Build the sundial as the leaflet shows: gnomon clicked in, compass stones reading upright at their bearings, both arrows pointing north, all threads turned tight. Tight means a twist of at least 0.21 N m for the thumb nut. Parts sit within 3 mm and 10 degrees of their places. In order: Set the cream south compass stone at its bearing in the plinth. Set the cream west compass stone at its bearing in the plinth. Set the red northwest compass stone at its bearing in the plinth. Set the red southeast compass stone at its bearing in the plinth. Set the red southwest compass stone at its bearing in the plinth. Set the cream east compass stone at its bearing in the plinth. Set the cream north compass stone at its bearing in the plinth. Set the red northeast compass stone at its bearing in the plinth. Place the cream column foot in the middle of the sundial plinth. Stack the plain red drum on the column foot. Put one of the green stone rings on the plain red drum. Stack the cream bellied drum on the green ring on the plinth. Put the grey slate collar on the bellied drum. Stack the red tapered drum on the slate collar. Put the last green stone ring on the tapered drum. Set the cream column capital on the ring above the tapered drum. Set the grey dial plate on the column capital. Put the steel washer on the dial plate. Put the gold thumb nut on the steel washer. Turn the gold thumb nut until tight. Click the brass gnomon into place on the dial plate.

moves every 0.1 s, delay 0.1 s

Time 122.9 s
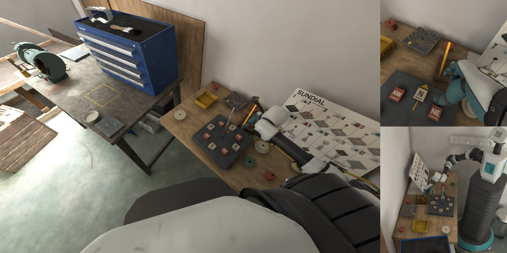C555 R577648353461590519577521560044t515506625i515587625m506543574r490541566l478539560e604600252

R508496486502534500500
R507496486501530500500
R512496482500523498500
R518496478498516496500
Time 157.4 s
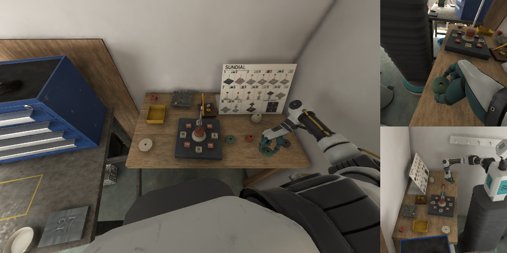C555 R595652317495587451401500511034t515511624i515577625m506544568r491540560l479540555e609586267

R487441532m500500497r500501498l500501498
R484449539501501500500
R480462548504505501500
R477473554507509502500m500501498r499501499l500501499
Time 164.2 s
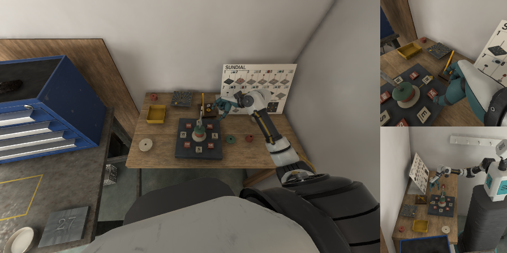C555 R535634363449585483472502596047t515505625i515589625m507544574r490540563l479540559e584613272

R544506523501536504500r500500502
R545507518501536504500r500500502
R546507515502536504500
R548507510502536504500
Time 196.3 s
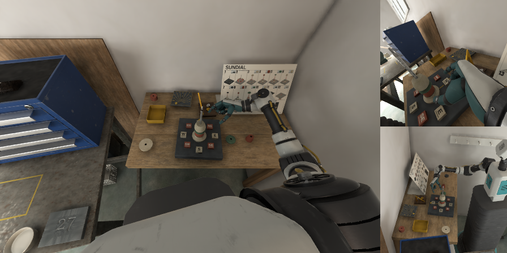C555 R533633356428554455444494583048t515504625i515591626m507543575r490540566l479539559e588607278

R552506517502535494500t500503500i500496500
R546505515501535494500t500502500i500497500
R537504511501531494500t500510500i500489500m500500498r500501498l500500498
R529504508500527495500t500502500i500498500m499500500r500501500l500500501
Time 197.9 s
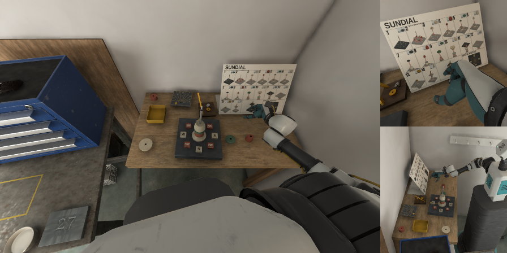C555 R582642369448571546563496577042t515507624i515586625m506543574r490540566l478539559e607595250

R533504486495536497500
R531504482495536498500
R530505479494536499500
R530505476494535499500
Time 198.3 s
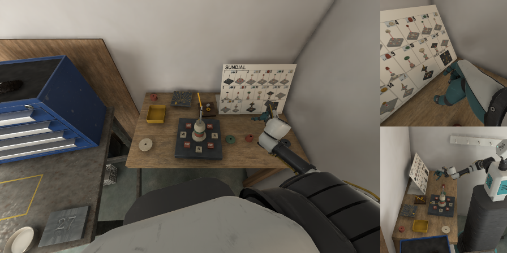C555 R596644364477576561592497539042t515507624i515586625m506543574r490540566l478539559e604600247

R530505475493535500500
R531506472493536501500
R532508469493536502500
R535510466494535502500
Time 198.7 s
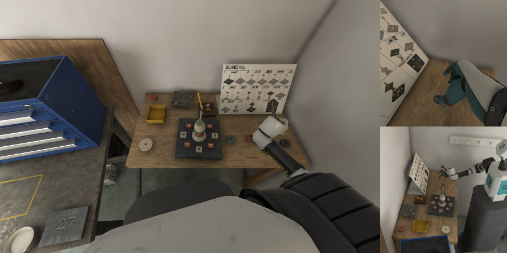C555 R610647353506581558600499492042t515507624i515586625m506543574r490540566l478539559e598607249

R537512465494534503500
R535514467495528503500
R530514472497520502500
R521515479498511502500
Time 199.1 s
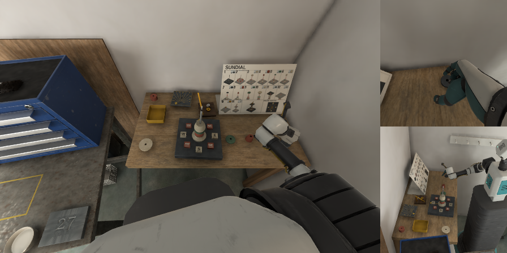C555 R626652339527585545586500449042t515507624i515586625m506543574r490540566l478539559e599605251

R512513488
R505508495
R501503498
hold
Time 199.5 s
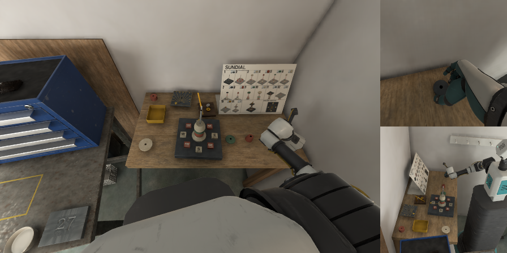C555 R632658333529587541581500441042t515507624i515586625m506543574r490540566l478539559e601603250

hold
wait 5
R499498501
R499498502
hold
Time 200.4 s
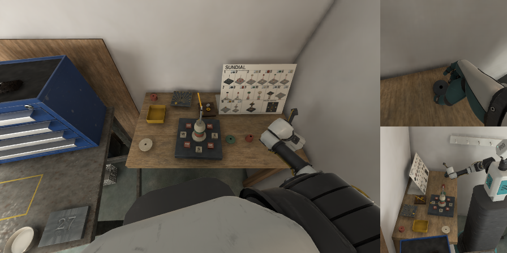C555 R632658333529587541581500441042t515507624i515586625m506543574r490540566l478539559e601603250

hold
hold
R499506499
R499514498
R499517498
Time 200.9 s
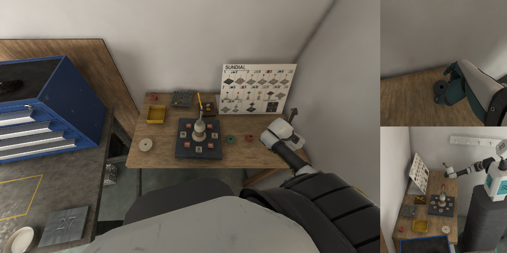C555 R632660333529587541581500441042t515507624i515586625m506543574r490540566l478539559e599605250

R499514500
R499508501
hold
hold
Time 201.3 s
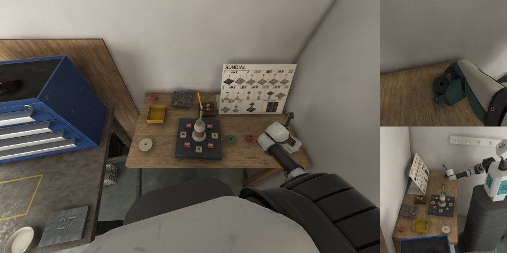C555 R632665333529587541581500441042t515507624i515586625m506543574r490540566l478539559e596609250

hold
Rt500506500i500494500
hold
Rt500506500i500494500
Rt500504500i500495500
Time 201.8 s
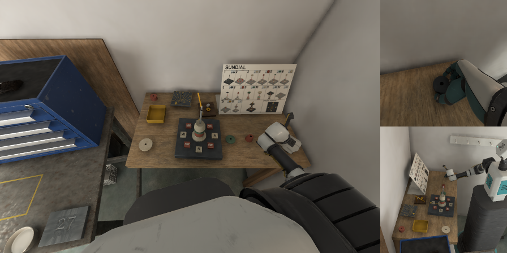C555 R632665333529587541581500441035t515512624i515581625m506543574r490540566l478539559e596609250

Rt500503500i500495500
Rt500498500i500501500
Rt500504500i500496500m500500499
Rt500510499i500491499m500500497r500500497l501501498
Rt501515498i501485498
Rm500500497r500500497l501501497
R499494500t501515498i502485498m500500497r500500497
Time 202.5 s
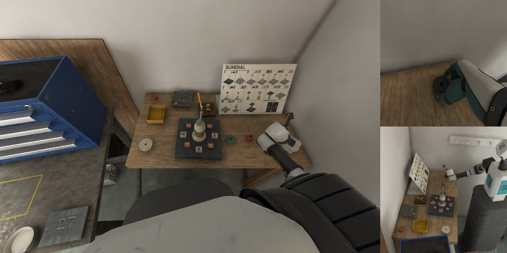C555 R632665333529587541581500441030t515515624i515577625m506543572r490541563l479540557e596609250

R498485500m500500497l500500498
R497471502m500500497r500500497l500500498
R495456504m500500497l500500498
R491445510m500500497r500501497l500501498
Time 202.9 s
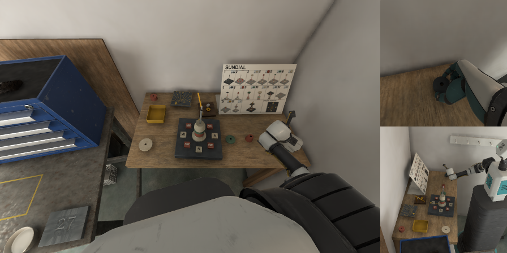C555 R632660333529587541581500441030t515515624i516576625m506544568r490540560l479540555e600605250

R485440516
R477441525500500500500m500500497r500501498l500501498
R471445533501499500500
R467454540503498500500m500501498r499501498l500501498
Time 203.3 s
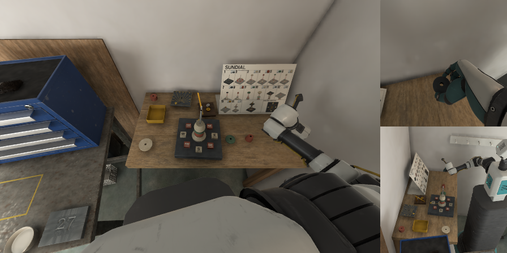C555 R627638339529586541581500441030t515515624i516576625m506544565r490541558l478541553e608592257

R466462547505495500500
R463468548503491500500
R457472544498485499500
R453476540496478498500
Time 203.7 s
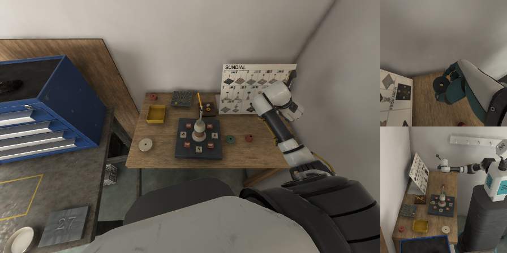C555 R614622356526585546585504447030t515515624i516576625m506544563r490542556l478542551e589608273

R454479540497471498500
R457482536499466499500
R458484532500463500500
R457484525501462500500
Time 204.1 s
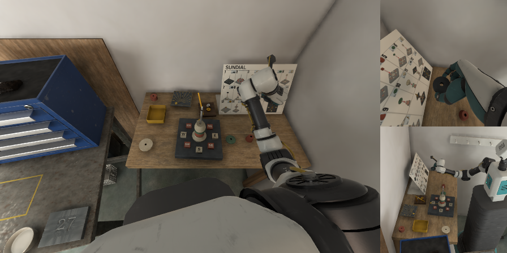C555 R596614373510587549598500481030t515515624i516576625m506545563r490542556l478542551e572613285

R457484519501462500500
R456484512501462500500
R456484506500462500500
R457484499500462500500
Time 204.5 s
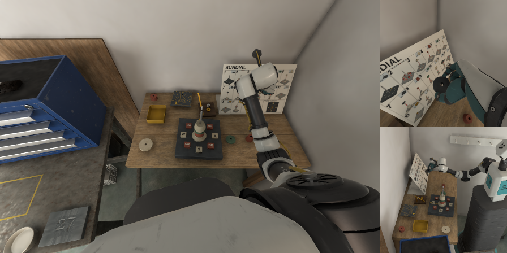C555 R575608382481587546593500538030t515515624i516576625m506545563r490542556l478542551e572613285

R457485493500462501500
R458486488500463501500
R459486484500462501500
R460487480500462501500
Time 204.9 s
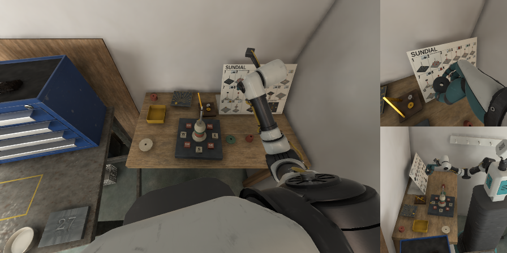C555 R560603380463587534567500574030t515515624i516576625m506545563r490542556l478542551e579611283

R461488477499462501500
R460488473499462500500
R460488471499462500500
R459488469499462501500
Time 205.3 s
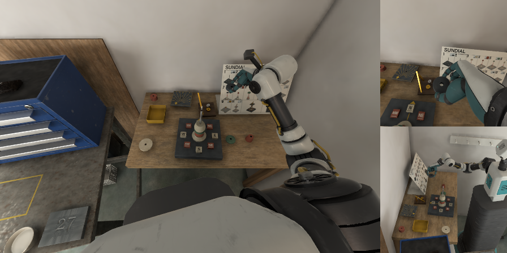C555 R543598369451587508515499599030t515515624i516576625m506545563r490542556l478542551e593600280

R457488467499462501500
R454489465499463500500
R451490462499463500500
R452492463499467500500
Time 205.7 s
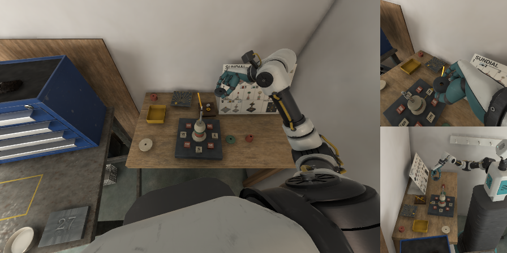C555 R526594356454587483465500594030t515515624i516576625m506545563r490542556l478542551e587601286

R458496467499474500500
R468501475499482500500
R479505483499488500500
R488506489500493500500
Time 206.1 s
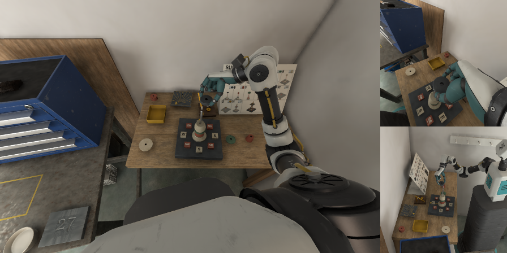C555 R513593345461587469438500579030t515515624i516576625m506545563r490542556l478542551e575607291

hold
hold
hold
hold
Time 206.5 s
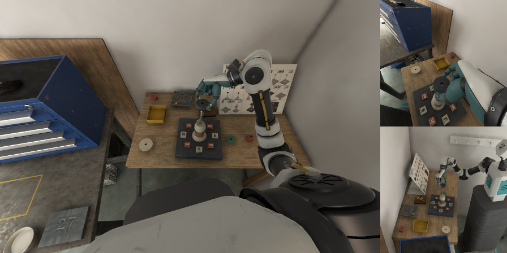C555 R510595342463587467433500574030t515515624i516576625m506545563r490542556l478542551e571610290

hold
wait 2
R499499498
hold
hold
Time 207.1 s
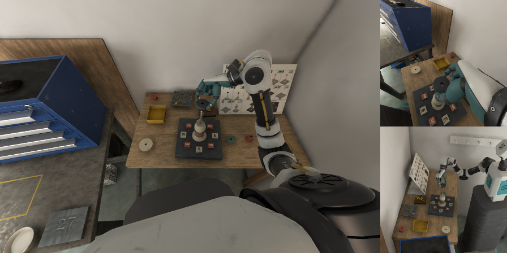C555 R510595342463587467433500575030t515515624i516576625m506545563r490542556l478542551e572610290

hold
R498504499499500500500
R498511499
R499515499
R499516499
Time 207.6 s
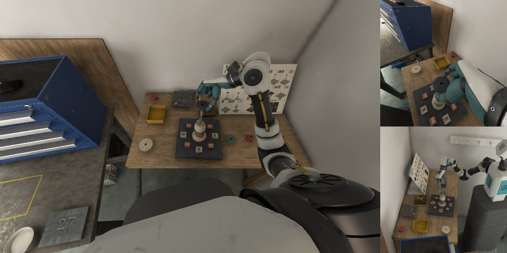C555 R510598342463586466433501575030t515515624i516576625m506545563r490542556l478542551e571612288

R499520498
R498525499
R499533499
R499540499
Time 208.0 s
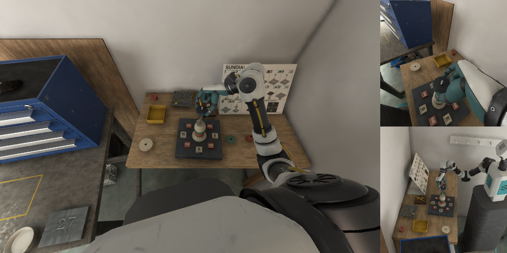C555 R510606342463586466433501575030t515515624i516576625m506545563r490542556l478542551e570615284

R499540499
R499534499
R499525499
R499516499
